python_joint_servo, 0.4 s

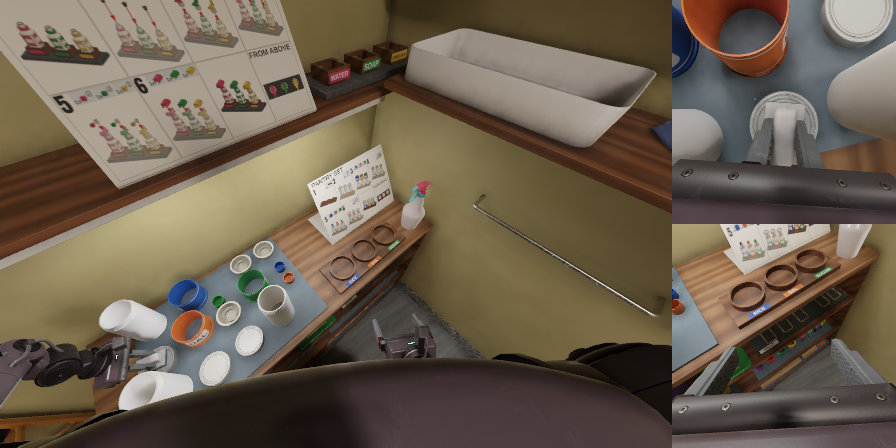R joints -23 55 -71 122 66 -24 26, 268 -193 978, 78 1 -62, 1 -100 0, 104. L joints -3 56 -9 43 -68 3 -32, 278 548 850, 10 -34 -94, -96 -28 0, 23. Torso joints 945. Base. Head -7 53. Camera 127 -6 1648, 60 -7 -80, -12 -99 0
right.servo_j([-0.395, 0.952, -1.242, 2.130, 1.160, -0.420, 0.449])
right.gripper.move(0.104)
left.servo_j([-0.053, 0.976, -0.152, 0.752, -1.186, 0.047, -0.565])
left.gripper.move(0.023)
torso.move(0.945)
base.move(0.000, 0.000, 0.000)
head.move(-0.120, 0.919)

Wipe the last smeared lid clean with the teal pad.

right.servo_j([-0.395, 0.948, -1.242, 2.130, 1.161, -0.422, 0.444])
left.servo_j([0.045, 0.953, -0.229, 0.612, -1.179, 0.064, -0.644])
left.gripper.move(0.017)
